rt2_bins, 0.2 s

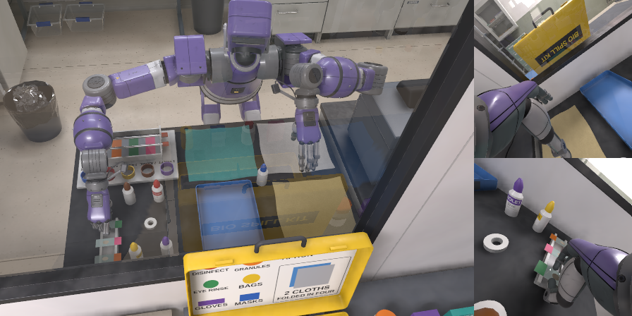R 566 -492 9, 2 0 -100, 100 -6 2, 10, tips 18 29 107, 18 64 108, 6 44 67, -10 41 60. L 546 88 262, 0 0 -100, -100 0 0, 96, tips 15 12 123, 21 -106 124, 4 -106 125, -13 -107 122. Base. Camera 1295 -255 1169, -63 14 -76, 16 99 5

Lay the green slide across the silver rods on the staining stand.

0 128 128 129 128 128 128 239 128 128 128 128 128 128 128 128 128 128 128 128 128 128 128 128 128 128 0 128 128 128 128 128 128 128 128 128 128 128 128 128 128 128
